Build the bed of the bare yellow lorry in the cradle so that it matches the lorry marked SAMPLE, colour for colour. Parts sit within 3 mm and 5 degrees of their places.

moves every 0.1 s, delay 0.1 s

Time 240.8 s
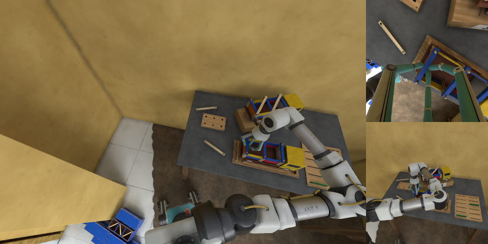C561 R596720334496600499597504477013t500482699i506508697m493508697e642650256

Rt500498500i506502501m494502501
Ri507502501m493502501
R499494499i506501502m494501502
R499488499i505500501m495501501
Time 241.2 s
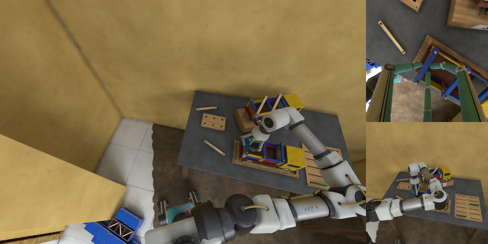C561 R596720334496600499597504477023t500479699i513510698m487510698e642650256

R496480504500501500500i503500501m497500501
R491475513500502500500t500499500i502501500m498501500
R483478527500506500500t500497500i503502500m497501500
R474487541500511499500
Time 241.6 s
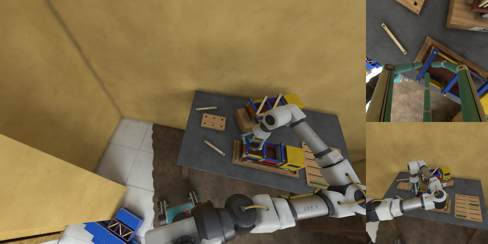C561 R595715336496600499597504476028t500479699i517510699m483511699e642651259

R469498550499516499500
R467506552499520499500
R468511551499522499500
R470513549500523498500
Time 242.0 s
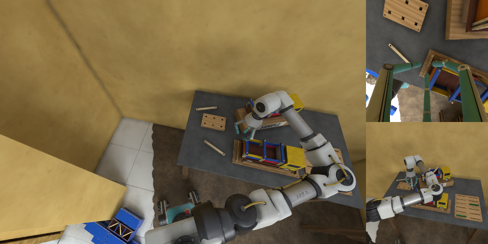C561 R586713351496600499592503461034t500476699i520512699m480512699e637656278

R470515548500523498500
R470517547501523498500e472512547
R470518547501523499500e471509544
R471517547501523499500e469510542
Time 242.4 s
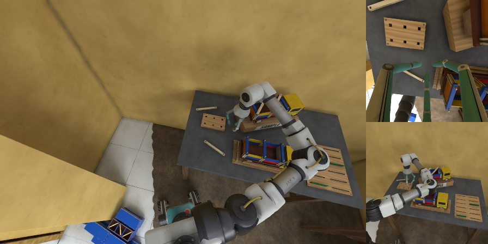C561 R576718368497600498578501437034t500476699i520512699m480512699e628661297

R471517547501524499500e466511541
R470518547501524498500
R470518547501524498500
R470519547501523499500
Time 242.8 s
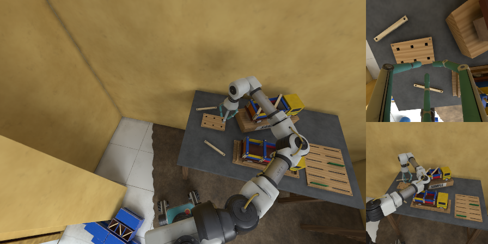C561 R567725384498600499557500418034t500476699i520512699m480512699e617665311

R471519547501523499500
R471520547501523499500
R470521548501522498500
R470523549501519499500
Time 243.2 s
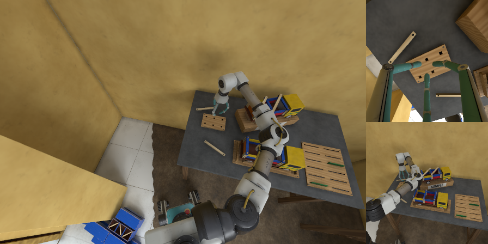C561 R557732401499600498533499405034t500476699i520512699m480512699e601668324

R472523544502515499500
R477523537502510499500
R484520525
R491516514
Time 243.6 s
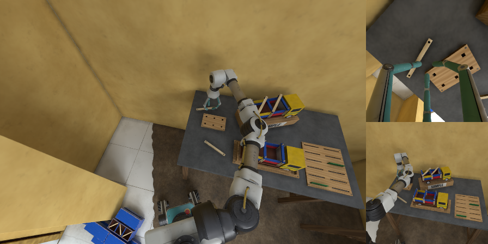C561 R548740416500600498513499401034t500476699i520512699m480512699e582669334

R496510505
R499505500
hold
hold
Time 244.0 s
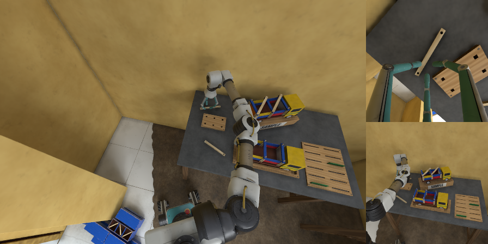C561 R546745420500600499512499401034t500476699i520512699m480512699e576670336

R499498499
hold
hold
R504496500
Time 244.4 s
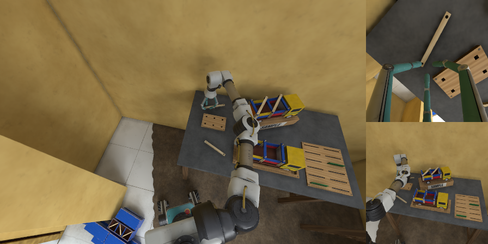C561 R546745421500600500512500401034t500476699i520512699m480512699e576671336

R510493503500499500500
R521489507500498500500
R527487509500497500500
R528491509500497500500
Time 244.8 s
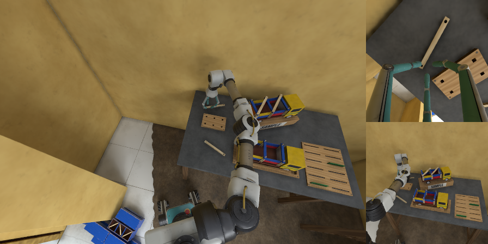C561 R549744422500600500513499401034t500476699i520512699m480512699e576669336

R523499507
R514507503501498500500
R506509501
R501506498
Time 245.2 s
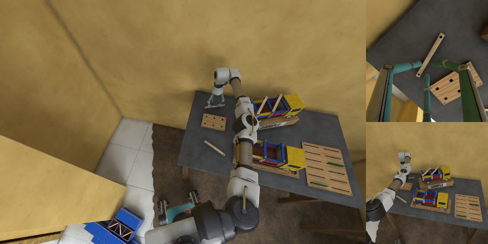C561 R558743425500600499516499401034t500476699i520512699m480512699e574667337

R499502498
R499500498500500499500
hold
R499498497
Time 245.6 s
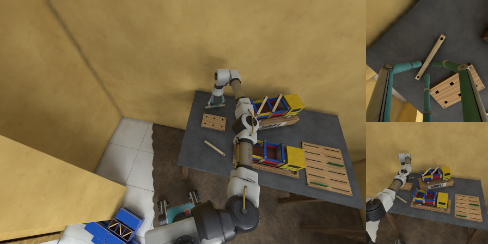C561 R558745426500600500516500401034t500476699i520512699m480512699e574668337

hold
hold
hold
R501502498
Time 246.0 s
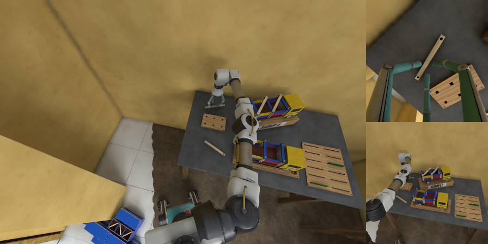C561 R558745425500600500516500401034t500476699i520512699m480512699e574668337

R502506498
R502512498
R502516498t500502500i499499500m502499500
R501515498t500507500i494496500m507496500
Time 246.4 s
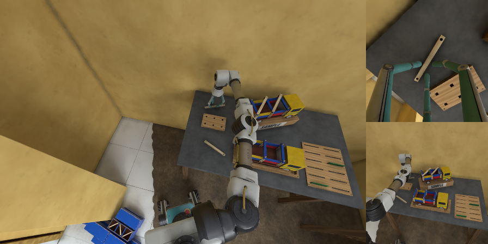C561 R559748426500600500516500401034t500476699i520512699m480512699e574669337

R500510498t500503500i499499500m501499500
R499505498t500504499i494497498m506497498
Rt500501500i499499500m501499500
Rt500503501i498499501m503498501
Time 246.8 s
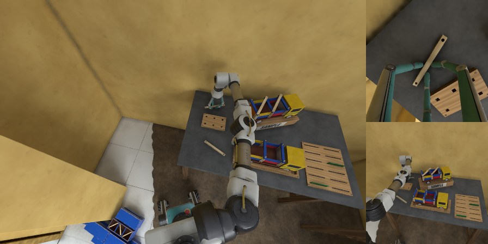C561 R559752426500600500517500401025t500481699i516510699m484509699e572671337

Ri499499501
R500500497t500504501i497498501m503498501
Rt500501500i500499500m500499500
Rt500505498i495497498m505496498
